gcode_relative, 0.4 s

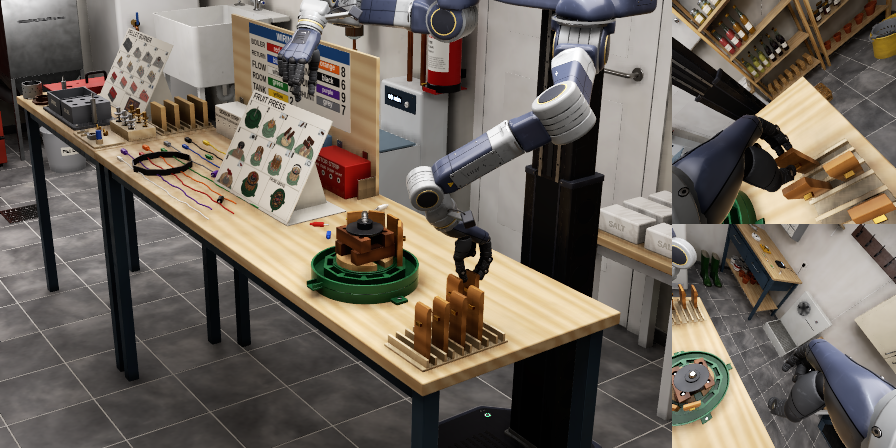R 500 -211 433, 0 0 -100, 86 50 0, 28, tips 15 17 125, 15 77 125, 6 44 74, -10 40 66, -21 39 60. L 375 231 122, 0 0 -100, 100 -1 0, 20, tips 15 -29 124, 24 -64 125, 6 -64 126, -10 -40 66, -22 -40 59. Base. Camera 1618 1647 979, -50 -78 -37, -84 54 -1

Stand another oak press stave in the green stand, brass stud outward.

T1 G91 G1 X0.0 Y0.0 Z0.0 A0.0 B0.0 C0.0 S28.0
T2 G91 G1 X0.3 Y0.3 Z-0.7 A0.0 B0.0 C0.0 S9.7
T2 M100 (thumb) -0.2 -4.4 0.0
T2 M100 (index) 0.0 5.1 0.0
T2 M100 (middle) 0.0 5.9 0.0
